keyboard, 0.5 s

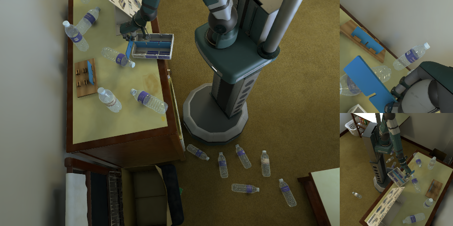R -311 903 762, -11 98 14, -99 -12 11, 0, tips 16 39 125, 21 53 125, 4 53 125. Base. Camera 2001, -11 93 35, 99 12 0

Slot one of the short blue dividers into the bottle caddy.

> d26 f3 w9 k1 e2
